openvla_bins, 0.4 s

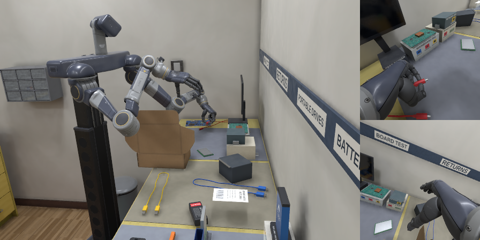R 45 -136 1382, 43 76 49, 89 -26 -38, 96, tips 15 -12 123, 21 106 124, 4 106 125, -13 107 122, -28 104 102. L 183 29 1884, -15 99 -5, -85 -11 51, 2, tips 18 -33 107, 19 -55 109, 6 -45 63, -10 -42 56, -22 -41 51. Base. Camera 656, -6 -95 -30

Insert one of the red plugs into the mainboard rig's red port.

128 128 128 128 128 128 255 128 128 128 128 128 128 128 128 128 128 128 128 128 128 128 127 118 108 125 75 111 0 128 129 129 127 127 129 128 128 128 128 128 128 128 128 128 128 128 128
